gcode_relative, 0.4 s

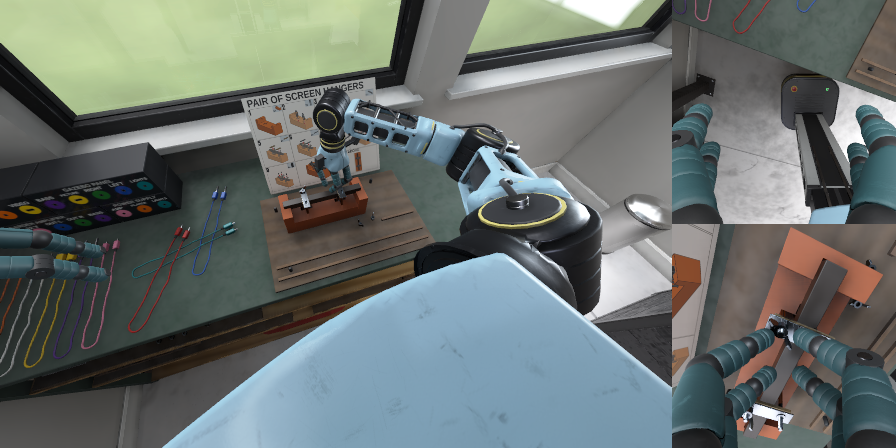R 474 -299 133, 0 0 -100, -100 -8 0, 14, tips 19 -15 131, 19 15 131, -19 15 131, -19 -14 131. L 361 199 379, 0 0 -100, 0 -100 0, 112, tips 19 66 131, 19 -66 131, -19 -66 131, -19 66 131. Base. Head -36 58. Camera 109 -41 630, 42 -31 -85, -59 -81 0

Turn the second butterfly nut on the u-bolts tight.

T1 G91 G1 X13.9 Y-4.5 Z-0.3 A0.0 B0.1 C-45.9 S5.4
T1 M100 (thumb) 0.0 4.4 -1.1
T1 M100 (index) 0.0 -8.1 -2.1
T1 M100 (middle) 0.0 -5.9 -1.9
T1 M100 (ring) 0.0 7.7 -1.7
